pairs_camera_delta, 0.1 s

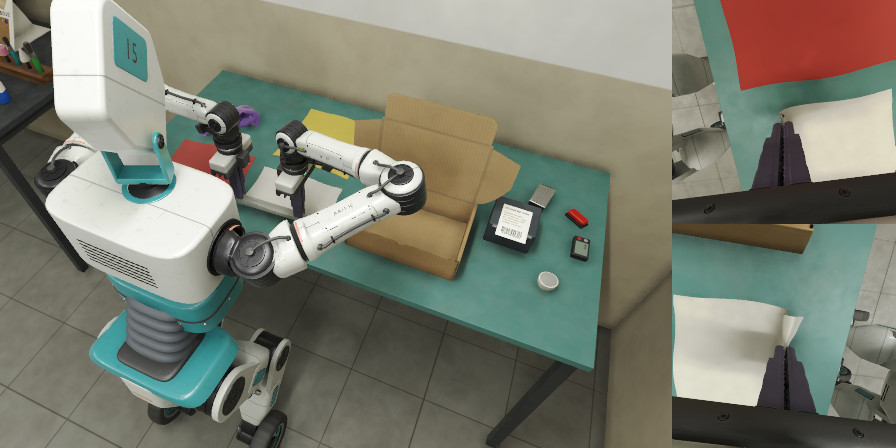R -99 -33 1256, -1 63 77, -40 71 -58, 2. L -267 -87 1299, -1 63 77, 39 -71 59, 2. Base. Camera 1018, 1 -63 -77

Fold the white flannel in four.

R: position x=+10 y=-25 z=+6 rotation rx=+0.0 ry=+0.2 rz=-0.1 grip=-2 | L: position x=+9 y=-24 z=+5 rotation rx=+0.1 ry=+0.0 rz=+0.0 grip=-2 | base forward=+0 left=+0 turn_left=+0.0
